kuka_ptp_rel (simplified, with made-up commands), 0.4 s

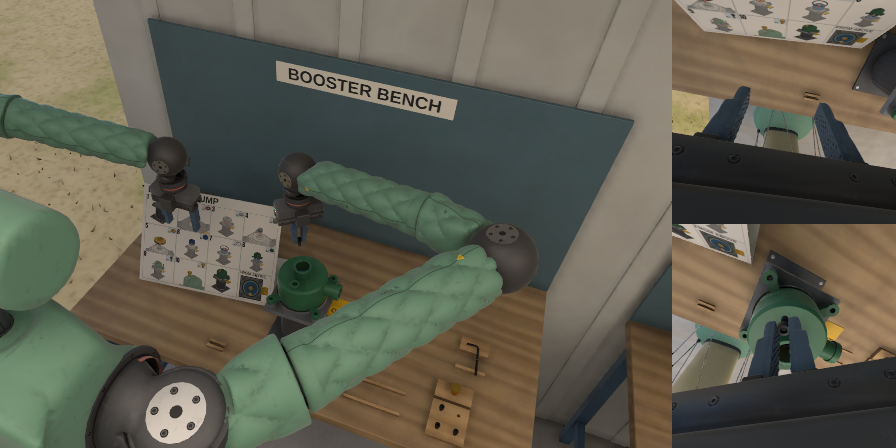R joints 101 44 -107 116 -87 79 -149, 687 -145 1056, -1 -1 -100, 63 -77 0, 12. L joints 101 47 -106 125 91 -79 77, 618 146 1063, 0 0 -100, -1 -100 0, 68. Torso joints 755. Base. Camera -151 -510 1997, 68 22 -70, 34 -94 4

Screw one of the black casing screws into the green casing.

R: PTP_REL {A1 -3.88, A2 -3.50, A3 -2.13, A4 -2.43, A5 -3.97, A6 -3.89, A7 -4.03}
R: GRIP(0.0)
L: PTP_REL {A1 0.20, A2 0.07, A3 0.11, A4 0.17, A5 0.18, A6 -0.13, A7 0.07}
SET_torso({t1 -2.2})
